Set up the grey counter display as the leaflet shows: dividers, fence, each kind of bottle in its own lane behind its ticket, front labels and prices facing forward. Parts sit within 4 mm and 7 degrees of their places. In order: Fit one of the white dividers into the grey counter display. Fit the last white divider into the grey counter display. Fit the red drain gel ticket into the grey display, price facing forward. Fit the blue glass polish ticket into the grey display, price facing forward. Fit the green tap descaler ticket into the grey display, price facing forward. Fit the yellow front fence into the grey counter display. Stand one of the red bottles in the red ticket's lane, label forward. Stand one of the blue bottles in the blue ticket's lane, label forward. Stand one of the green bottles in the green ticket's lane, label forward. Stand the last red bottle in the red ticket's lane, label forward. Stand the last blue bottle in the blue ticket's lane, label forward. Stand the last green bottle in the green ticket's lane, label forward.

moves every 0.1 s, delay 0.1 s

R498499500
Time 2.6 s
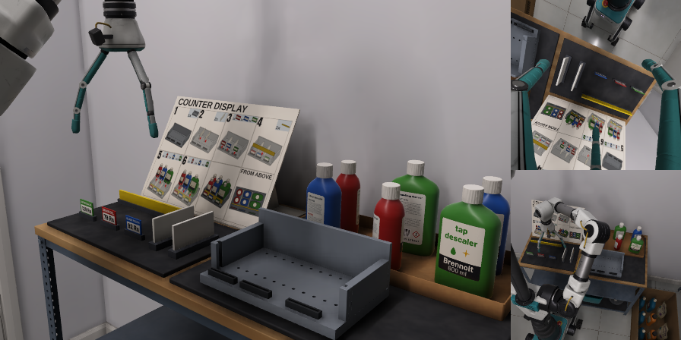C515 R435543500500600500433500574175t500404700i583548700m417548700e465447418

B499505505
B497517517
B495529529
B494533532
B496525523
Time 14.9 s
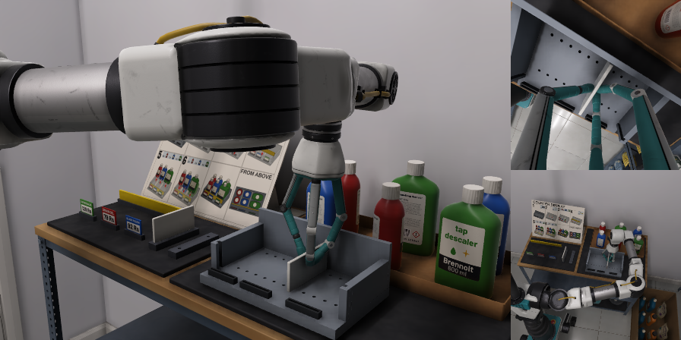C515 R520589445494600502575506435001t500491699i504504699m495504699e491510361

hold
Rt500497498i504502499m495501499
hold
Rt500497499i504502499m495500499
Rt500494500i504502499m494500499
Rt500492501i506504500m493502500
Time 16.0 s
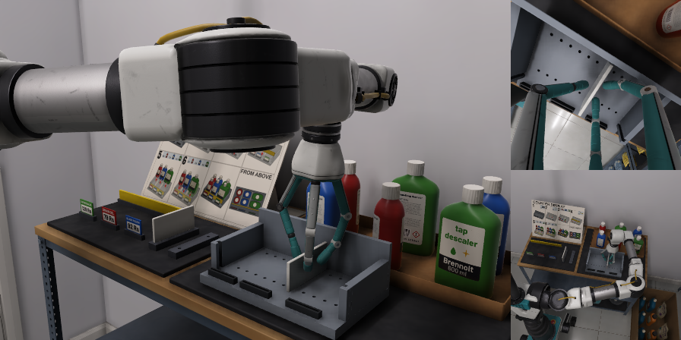C515 R520590445494600502575506435031t500478699i518512699m481511699e491510360

R499487500
R498474500t500505499i495496499m506497499
R496460502t500501500i500499500m501499500
R491454506t500499500e499487503
R482458514e501485510
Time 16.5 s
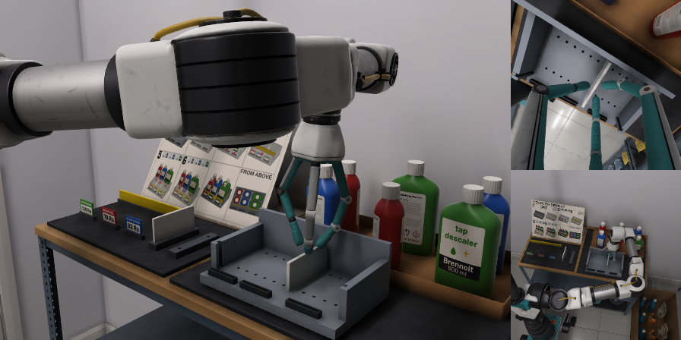C515 R519578446494600502575506435028t500480699i518510699m483510699e491507361

R472468523499500499500e503485514
R461483533499500499500e505487521
R453495540499500498500
R446502545
R443504547
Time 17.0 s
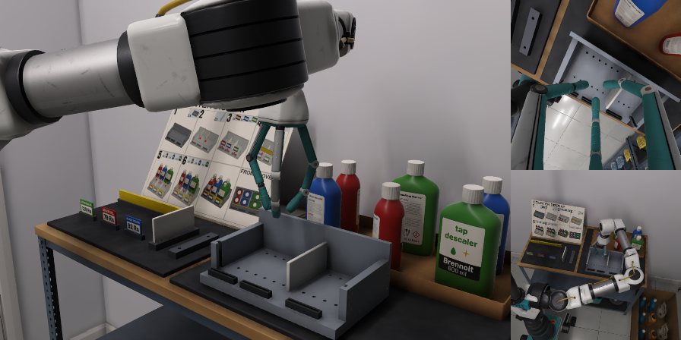C515 R502571460497600501575503434030t500478699i518511699m482510699e493501372

R443505548500500499500
R443505547e504488547
R443505547500500499500e502488551
R443505547500500499500e499489555
R444505547e496490557
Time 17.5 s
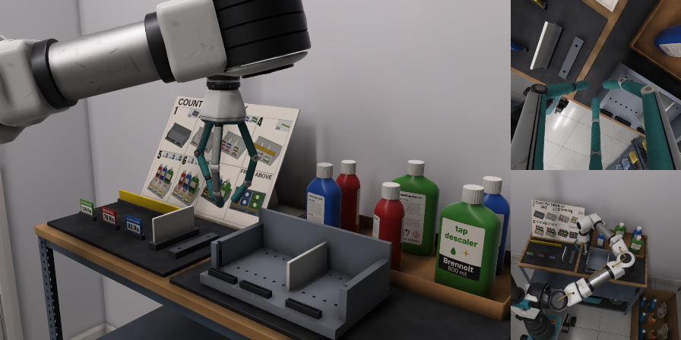C515 R478574482498600500576501434030t500478699i518511699m482510699e495495395

R445506546500500499500
R451507541
R458510534
R472516523
R483519513
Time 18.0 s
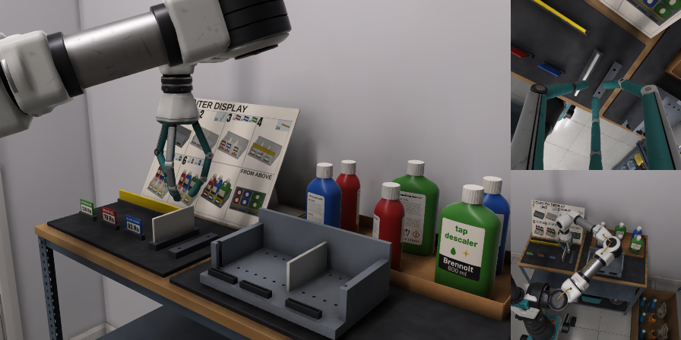C515 R458578500500600500576500434030t500478699i518511699m482510699e492493419

R492515505
hold
R498501500500500499500
hold
hold
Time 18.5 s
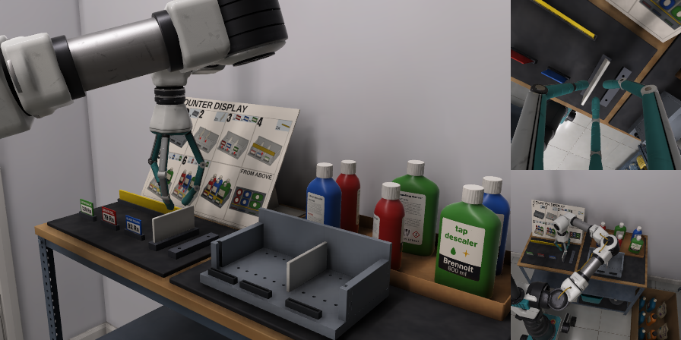C515 R456582501500600500575500434030t500478699i518511699m482510699e491495421

R498508501t500502500i499499500m502499500
R497517502501500500500t500504500i497498500m504498500
R497522502t500504500e501509504
R498519501t500504500i497498500m504498500
R498511500t500504500i497498500m504498500
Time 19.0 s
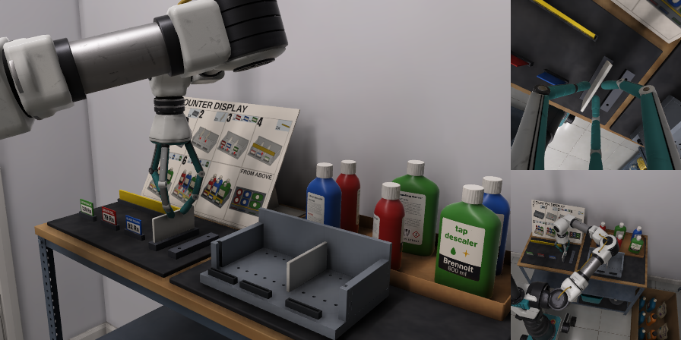C515 R456589502500600500575500434021t500483699i515509699m486508699e492497423

R498505500t500504500i497498500m504498500
Rt500504500i497498500m504498500
Rt500504500i497498500m504498500
Rt500504500i497499500m504498500
Rt500501500i497498500m504497500
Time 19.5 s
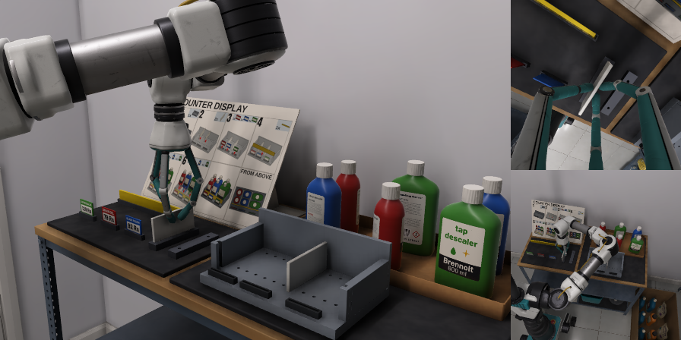C515 R456591502500600500575500434010t500489700i511506699m492506700e492498423

Rt500499500i497498500m499500500
Ri497498501
Ri496498501
Ri496497500
Ri494496499
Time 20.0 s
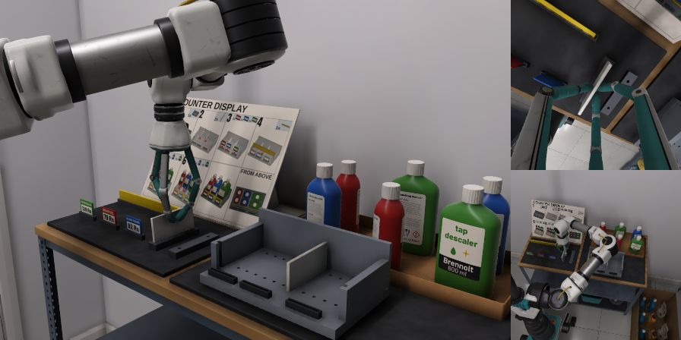C515 R456591502500600501575500434009t500487700i507505700m491506700e492498423

Rt500506498i492495496m507495497
Rt500513496i486491493m515491494
Rt500518493i481488489m520488491
hold
Ri481488490
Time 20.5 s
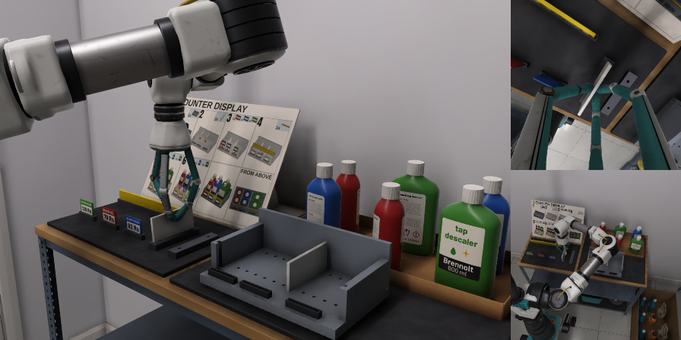C515 R456591502500600500575500434001t500490699i503503699m495503698e492498423

hold
hold
R499491500
R499483500
R501470497
R506463493
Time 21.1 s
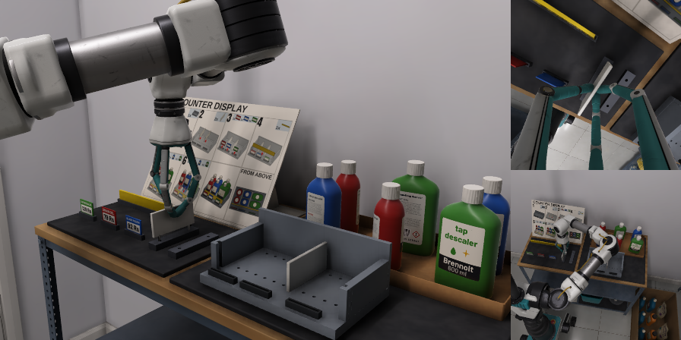C515 R456586502500600501575500434001t500490699i503504699m495504698e492496422

R516462483
R528466474
R538469465e507493451
R544471459
R546471456499500500500
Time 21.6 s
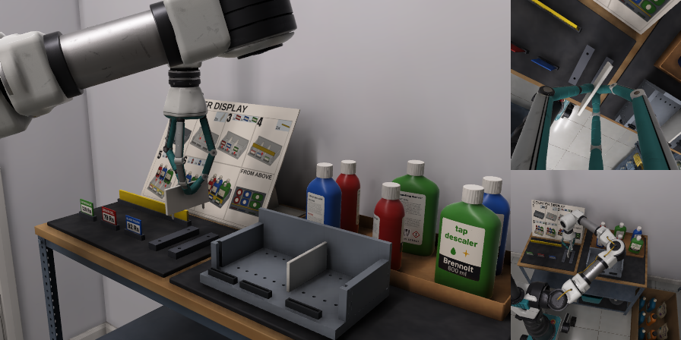C515 R469571490500600501575501434001t500490699i503504699m495504698e494491404

R547472456
R547472457
R547472457
R544474458e496504457
R541478461e495504462
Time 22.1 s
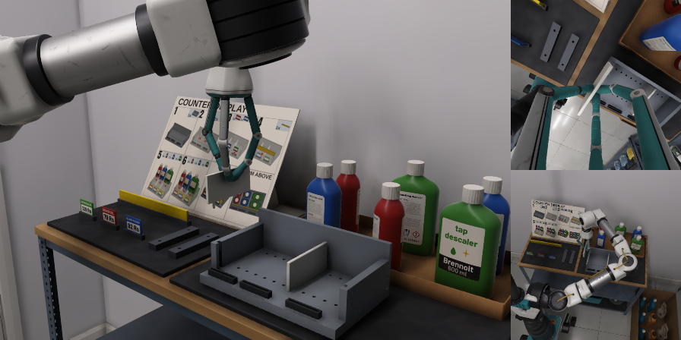C515 R491559470499600501576501434001t500490699i503504699m495504698e494494381

R535490466e496508469
R529505473e498513476
R520524481e499514482
R511539489
R504550495
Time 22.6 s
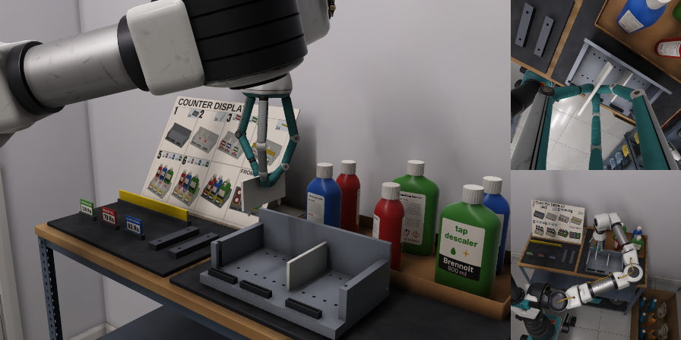C515 R503564458499600500575500434001t500490699i503504699m495504698e492498370

R500554499
R499547500
R498536500
R498519500
R498508500
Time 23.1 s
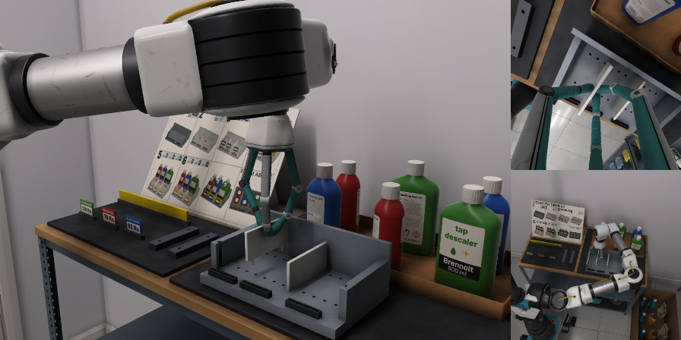C515 R503583458500600500576500435001t500490699i503504699m495504698e493505370

hold
hold
hold
R500498500500500501500
R502499501501499502500
R505500502503498503500
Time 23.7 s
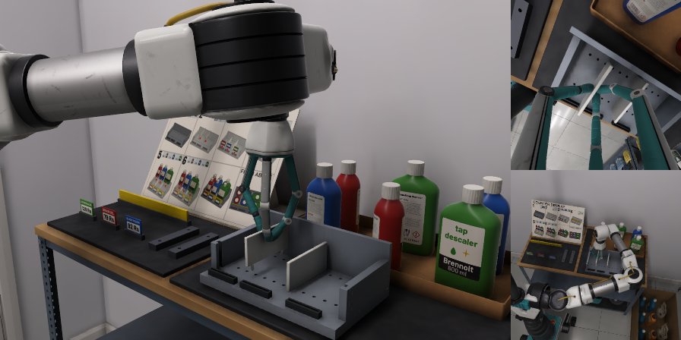C515 R504584458499600500576501435001t500490699i503504699m495504698e493505369

R504502501
R502503501
R499504500
R498505500
R498505500
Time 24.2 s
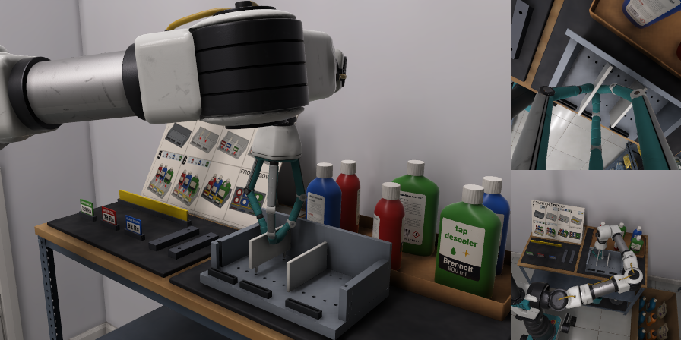C515 R505585458497600503577504436001t500490699i503504699m495504698e493506369

R499504500
R499504500
R499505500
R498505500
R498505500
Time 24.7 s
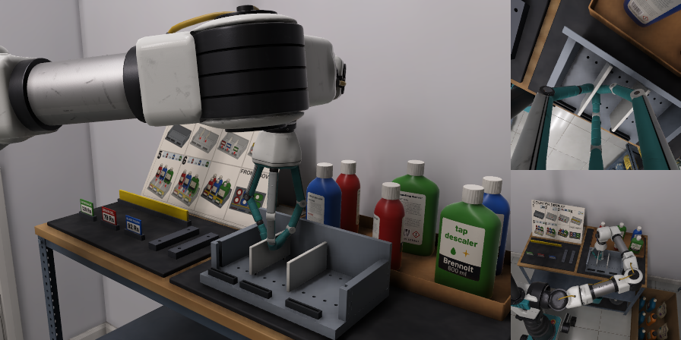C515 R505589458497600503577504436001t500490699i503504699m495504698e494507369

R498503500
hold
hold
Rt500495499i504502499m494503500
Rt500497498
Rt500497499i504502499m493503501
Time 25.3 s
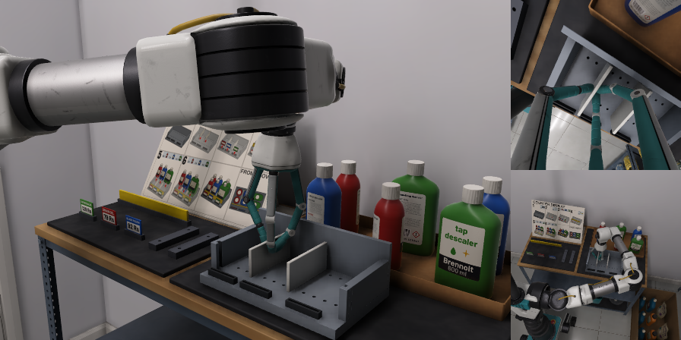C515 R505589458497600503577504436005t500488698i504505698m493505698e494508369

Rt500493500i505502499m492504501
Rt500493501i506503500m492504501
Rt500494502i508504502m494504501
R499499500i509504503
hold
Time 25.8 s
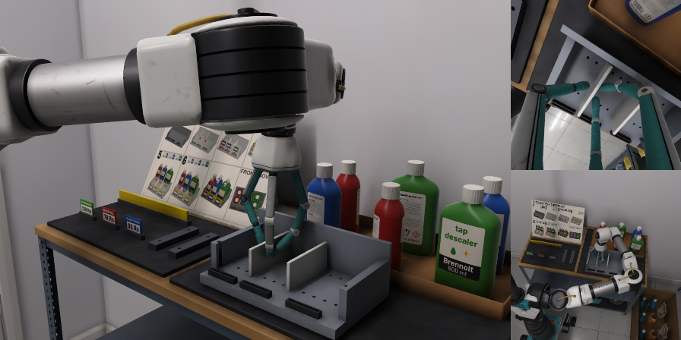C515 R505590458497600503577504436026t500479699i514509698m482511699e494508369

Rt500499501
Ri502500500
hold
hold
R499487500t500502500i499500500m501499500e500494500
R498474500
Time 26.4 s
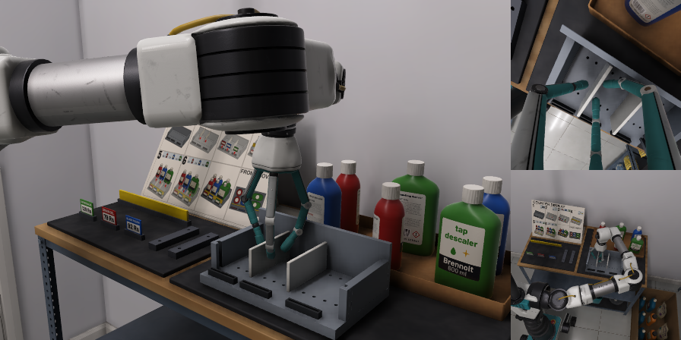C515 R505589458497600503577504436031t500478700i519511700m481511700e494507369

R496460502500501500500
R491454505500503500500
R482458511500508500500
R471468519499514500500
R458484528499520500500e503485524
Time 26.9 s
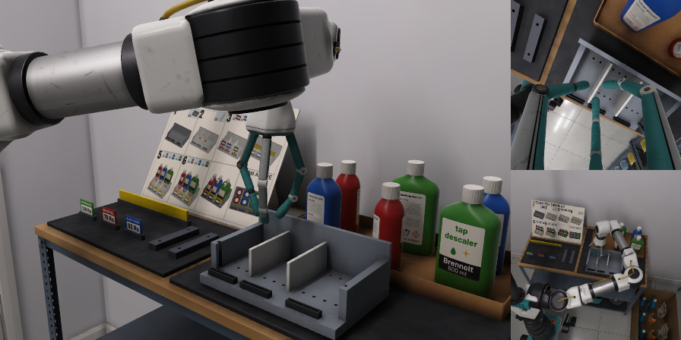C515 R500572462497600503571504429028t500480700i518511700m482510700e493501371

R449496535499525500500e504486533
R443504539499528500500e503484541
R440507540499529500500
R439507541500530500500
R438507540500530499500
